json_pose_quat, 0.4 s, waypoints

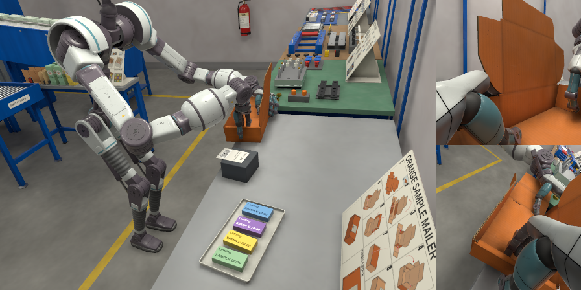R 681 -13 846, 1 -19 -98, -5 98 -20, 43, tips 22 31 152, 30 87 155, 6 102 154. L 739 224 832, 17 -73 -66, -84 24 -48, 35, tips 28 -32 152, 29 -89 156, 6 -86 154. Base. Camera 1089 -1250 1565, -34 79 -51, 93 34 -10
{"right": {"position": [0.681, -0.013, 0.846], "rotation": [0.004, -0.026, 0.995, -0.098], "gripper": 0.043, "thumb": [0.022, 0.031, 0.152], "index": [0.030, 0.087, 0.155], "middle": [0.006, 0.102, 0.154]}, "left": {"position": [0.739, 0.224, 0.832], "rotation": [0.128, 0.478, -0.777, 0.389], "gripper": 0.035, "thumb": [0.028, -0.032, 0.152], "index": [0.029, -0.089, 0.156], "middle": [0.006, -0.086, 0.154]}, "base": [0.000, 0.000, 0.000]}

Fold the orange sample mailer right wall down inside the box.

{"right": {"position": [0.683, -0.011, 0.834], "rotation": [0.007, -0.025, 0.990, -0.141], "gripper": 0.038, "thumb": [0.022, 0.033, 0.152], "index": [0.030, 0.083, 0.154], "middle": [0.006, 0.100, 0.154]}, "left": {"position": [0.739, 0.218, 0.820], "rotation": [0.134, 0.463, -0.763, 0.431], "gripper": 0.038, "thumb": [0.021, -0.026, 0.153], "index": [0.029, -0.084, 0.155]}}
